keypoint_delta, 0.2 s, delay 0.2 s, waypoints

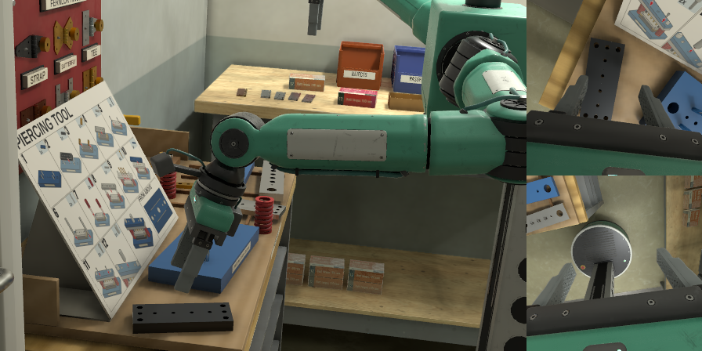R 138 226 1871, 0 100 0, 16 1 99, 110. L -86 476 1005, -34 94 -6, -17 0 98, 69. Base. Camera 566, 2 31 95, 100 -6 0

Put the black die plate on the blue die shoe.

R499500500502500501502499501 L507526482495498499493498499 B500500500
